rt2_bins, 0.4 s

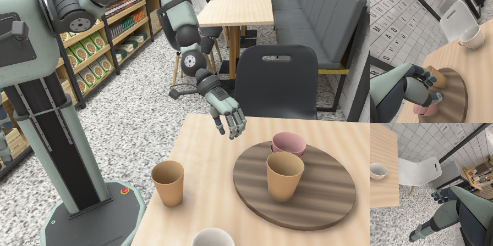R 562 28 1108, 0 0 -100, 100 0 0, 81, tips 13 -10 103, 18 89 104, 3 90 105, -11 90 102. L 515 450 908, 22 6 -97, -96 -15 -23, 26, tips 13 -20 105, 18 -58 105, 3 -59 105, -10 -59 102. Camera 946 146 1313, -75 33 -57, 46 88 -10

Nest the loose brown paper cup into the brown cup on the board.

0 128 128 128 128 128 128 0 128 128 128 128 128 128 128 128 128 128 128 128 114 55 129 126 126 111 173 128 128 128 128 128 128 128 128 128 128 128 128
